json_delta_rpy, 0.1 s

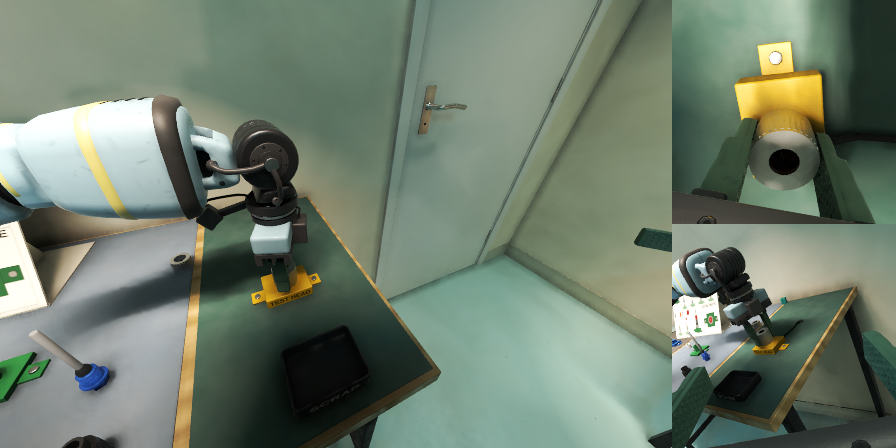R 401 -335 187, 57 82 -7, 80 -57 -19, 110. L 547 72 40, 0 1 -100, 100 3 0, 40. Base. Camera 268 -4 329, 83 -4 -56, -5 -100 0

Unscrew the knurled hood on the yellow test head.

{"left": {"position": {"x": 0.0, "y": 0.0, "z": 0.5}, "rotation": {"roll": 0.0, "pitch": 0.0, "yaw": -0.4}, "grip": 0.00}}
